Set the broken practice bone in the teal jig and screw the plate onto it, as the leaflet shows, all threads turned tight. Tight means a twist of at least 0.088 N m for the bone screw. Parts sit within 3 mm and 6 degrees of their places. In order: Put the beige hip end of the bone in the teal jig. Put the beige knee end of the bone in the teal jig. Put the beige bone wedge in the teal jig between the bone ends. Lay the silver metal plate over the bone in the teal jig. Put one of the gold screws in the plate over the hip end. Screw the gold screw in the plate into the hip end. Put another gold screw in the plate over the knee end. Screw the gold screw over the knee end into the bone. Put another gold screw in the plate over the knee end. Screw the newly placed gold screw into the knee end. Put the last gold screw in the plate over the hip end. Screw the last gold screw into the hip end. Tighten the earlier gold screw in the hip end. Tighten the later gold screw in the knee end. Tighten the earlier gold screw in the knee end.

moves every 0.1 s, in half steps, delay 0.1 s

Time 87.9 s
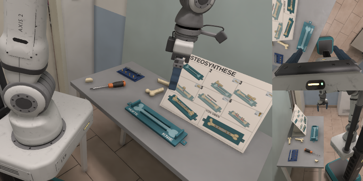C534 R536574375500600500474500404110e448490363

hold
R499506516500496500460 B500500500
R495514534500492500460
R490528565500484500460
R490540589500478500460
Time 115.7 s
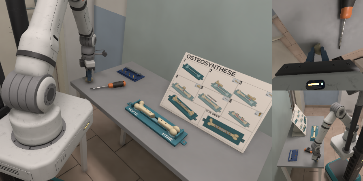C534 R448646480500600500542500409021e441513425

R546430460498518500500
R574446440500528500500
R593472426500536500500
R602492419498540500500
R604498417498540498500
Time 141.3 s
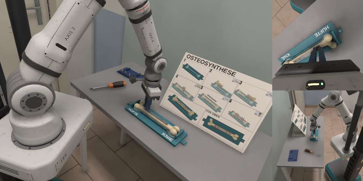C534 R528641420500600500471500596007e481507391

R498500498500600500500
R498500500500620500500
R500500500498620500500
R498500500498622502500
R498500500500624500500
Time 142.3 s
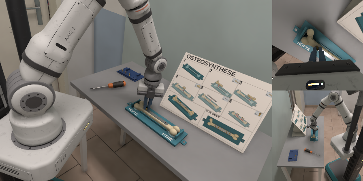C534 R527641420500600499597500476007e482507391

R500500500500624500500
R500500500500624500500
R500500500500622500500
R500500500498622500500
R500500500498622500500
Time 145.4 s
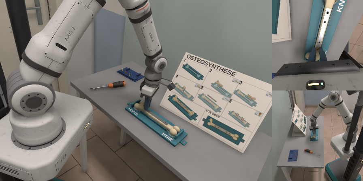C534 R528641420500600500468500405012e481507391

R500500500500378502500
R500500500500378502500
R498500500500378500500
R498498500500378500500
R500498500500378500500
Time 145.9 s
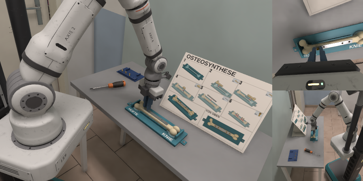C534 R527641420500600500577500436012e481507391

R500500500500378500500
R500500500500378500500
R500500500500376502500
R500500500500376502500
R500500500500378500500
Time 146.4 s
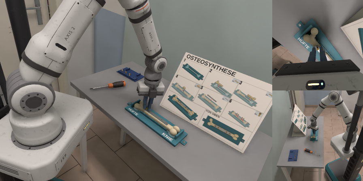C534 R528641420500600499595500531012e481507391

R500498500502378500500
R500500500500378500500
R500502500500378500500
R500502502500378500500
R500502500500386500488
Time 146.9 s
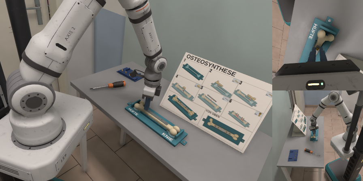C534 R528641420500600500504500600012e481507391

R500502500500426500500
hold
hold
R500500500500500500500
hold
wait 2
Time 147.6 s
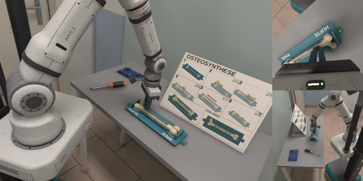C534 R528642420500600500472501596007e482507391

R500500500500550500500
R500500500500598500500
R500500500500620500500
R500500500500622500500
R500500500500622500500
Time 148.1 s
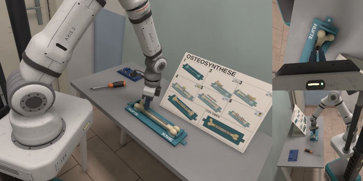C534 R528642420500600500547500588007e482508391

R500500500500622500500
R500500500500622500500
R500500500500624500500
R500500500500624500500
R500500500500622500500
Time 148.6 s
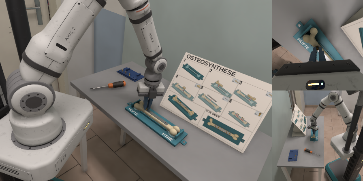C534 R528642420500600500600500496007e482508391

R500500500498622500500
R500500500498622500500
R500500500500622500500
R500500500500622498500
R500500500500622498500
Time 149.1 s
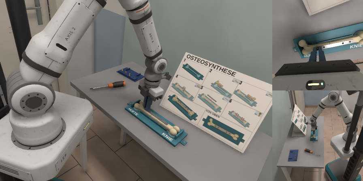C534 R528642420500600500542500409007e482508391

R500500500500622500500
R500500500500624500500
R500500500500624500500
R500500500500622500500
R500500500500622500500
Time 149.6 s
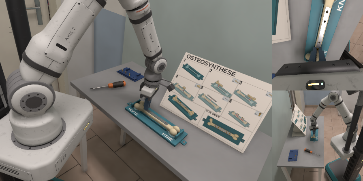C534 R528642420500600500446500416007e482508391

R500500500498622500500
R500500500498622500500
R500500500500622500500
R500500500500622500500
R498500500500622500500
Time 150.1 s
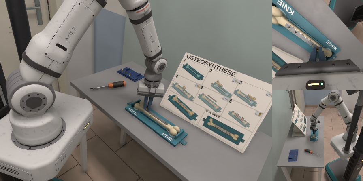C534 R528642420500600500401500510007e482508391

R498500500498614500510
R500500500500574500505
R500500500500530500500
R500500500
hold
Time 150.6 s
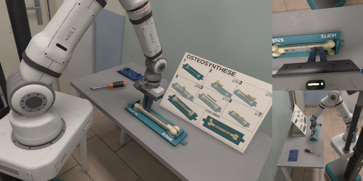C534 R528642420500600500428500569012e482508391

hold
R500498500500450500500
R500496500500400500500
R500496500500378500500
R500498500500378500500
R500498500502378500500
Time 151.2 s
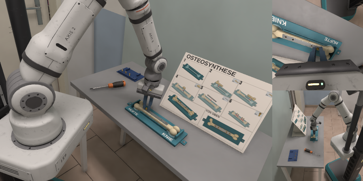C534 R528641420500600500402500520012e482507391

R500498500502378500500
R500500500500378500500
R500500500500378500500
R500500500500378500500
R500500500500378500500
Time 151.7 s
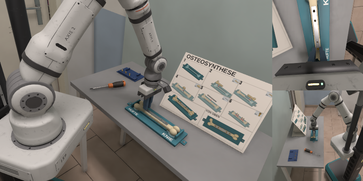C534 R528641420500600500438500421012e482507391

R498500500500376500500
R500500500500376502500
R500500500500378502500
R500500500500378500500
R500500500500378500500
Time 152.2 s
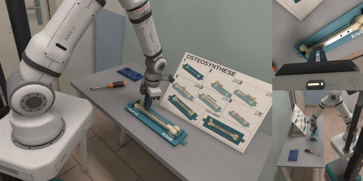C534 R528641420500600500553500415012e482507391

R500498500500378500500
R500500500500378500500
R500500500500378500500
R498500500500378500500
R500498500500378500500
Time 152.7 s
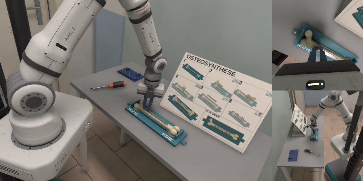C534 R528641420500600500600500509012e482507391

R500498500500376500500
R500500500500376500500
R500502500500378500500
R500502500500378500500
R500502500500378502500
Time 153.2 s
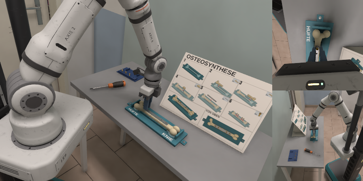C534 R528641420500600500546500589012e481507391

R500502500500386502488
R500502500502426500500
hold
R500500500500496500500
R500500500
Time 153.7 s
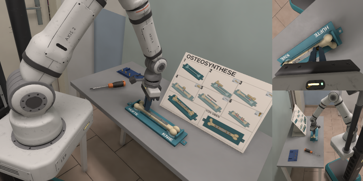C534 R528642420500600500472500596008e482508391

hold
hold
hold
R500500500500550500500
R500500500500598500500
R500500500500620500500
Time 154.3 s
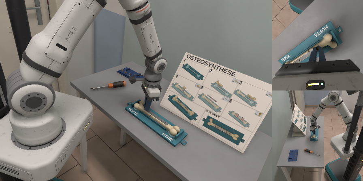C534 R528642420500600500495500600007e482508391

R500500500500622500500
R500500500498622500500
R500500500498622500500
R500500500500622500500
R500500500500622498500
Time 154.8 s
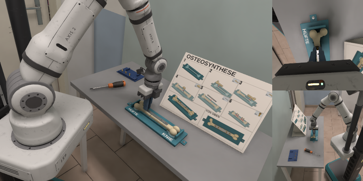C534 R528642420500600500580500559007e482508391

R500500502500622498500
R500500502500624500500
R500500502500624500500
R502500500500622500500
R502500500500622500500
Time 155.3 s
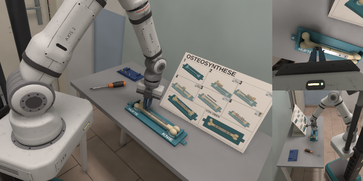C534 R527642420500600500589500454007e482508391

R502500500500622498500
R500500500500622498500
R500500502500622498500
R500500500500624500500
R500500500500622500500
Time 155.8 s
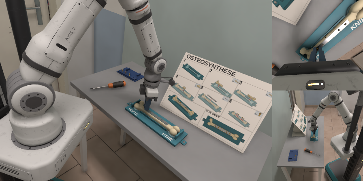C534 R527642420500600500488500401007e482508392

R500500500500622500500
R500500500500622500500
R500500500500622500500
R500500500500622500500
R500500500500624500500
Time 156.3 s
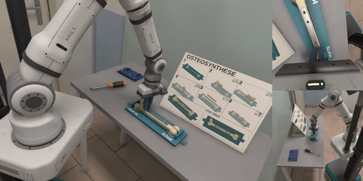C534 R528642420500600500410500456007e482508391

R500500500500624500500
R500500500500622500500
R498500500500614500510
R498500500498574500505
hold
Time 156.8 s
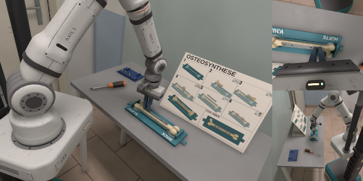C534 R528642420500600500424500565008e482508391

R500500500500504500500
hold
R500498500
hold
hold
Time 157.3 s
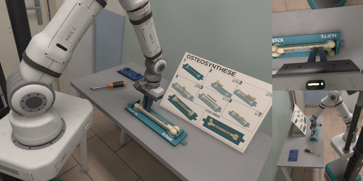C534 R528642420500600500428500569012e482508391

hold
R500498500500450500500
R500496500500402500500
R500496500500380500500
R500498500500378500500
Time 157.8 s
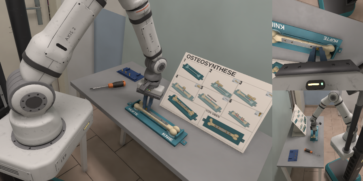C534 R528642420500600500405500531012e482508391

R500500500500378500500
R500500500500378500500
R500500500500378500500
R500500500500376502500
R500500500500376502500
